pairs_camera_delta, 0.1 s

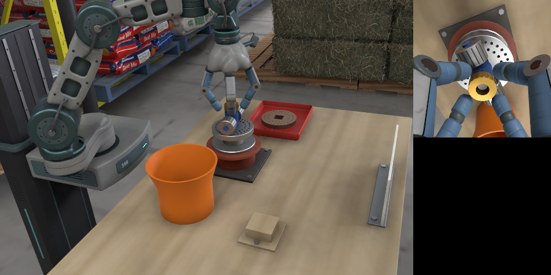R 61 -85 1034, 8 87 48, 0 48 -88, 44, tips 0 -31 158, 31 0 157, 0 31 157, -31 0 157. Base. Camera 605, -8 -87 -48

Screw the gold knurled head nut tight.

position x=+1 y=-1 z=+0 rotation rx=-1.9 ry=-26.2 rz=-14.5 grip=+1 thumb thumb_x=+0 thumb_y=+0 thumb_z=+0 index index_x=+0 index_y=+0 index_z=+0 middle middle_x=+0 middle_y=+1 middle_z=+0 ring ring_x=+0 ring_y=+0 ring_z=+0 | base forward=+0 left=+0 turn_left=+0.0
